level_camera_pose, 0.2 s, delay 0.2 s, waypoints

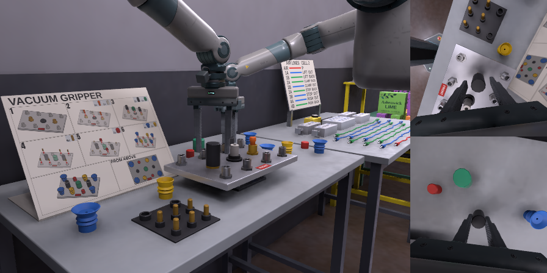R 94 289 1274, 1 100 0, 68 0 74, 37. L 22 225 890, 0 100 0, -98 0 19, 66. Base. Camera 340, 0 21 98, 100 0 0
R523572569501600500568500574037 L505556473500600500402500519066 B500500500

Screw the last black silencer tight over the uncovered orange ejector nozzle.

R526562561500600500568500574028 L505555473500600500428500430066
